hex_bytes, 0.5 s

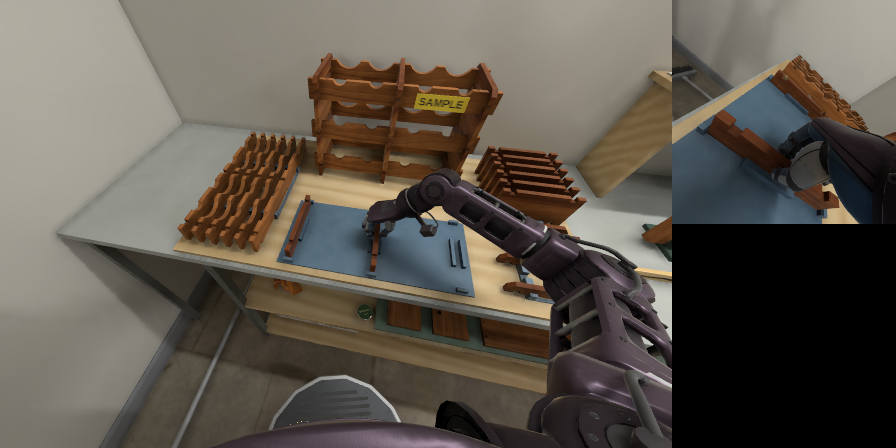R 103 493 361, -1 100 0, -97 -1 26, 6, tips 11 31 104, 19 49 105, 6 50 105, -9 36 47, -17 32 47. Base. Head -3 51. Camera 1340, 0 78 63, 100 0 0

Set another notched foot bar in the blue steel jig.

800800800800800800B0C7C16548728008E68348168E783F80080080080D7E682D800800800800800
